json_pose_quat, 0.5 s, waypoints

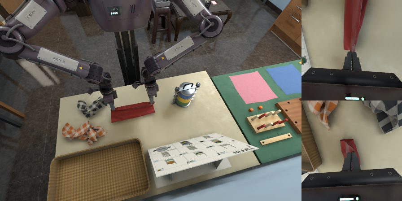R 389 -166 83, 30 0 -95, -95 0 -30, 2. L 395 72 77, 30 0 -95, -95 0 -30, 2. Base. Camera 827 -47 844, -49 13 -86, 24 97 1
{"right": {"position": [0.389, -0.166, 0.083], "rotation": [0.107, -0.698, 0.700, -0.106], "gripper": 0.002}, "left": {"position": [0.395, 0.072, 0.077], "rotation": [0.107, -0.698, 0.700, -0.106], "gripper": 0.002}, "base": [0.000, 0.000, 0.000]}

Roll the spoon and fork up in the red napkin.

{"right": {"position": [0.360, -0.166, 0.054], "rotation": [0.128, -0.695, 0.696, -0.127], "gripper": 0.000}, "left": {"position": [0.367, 0.072, 0.049], "rotation": [0.127, -0.695, 0.696, -0.126], "gripper": 0.001}}
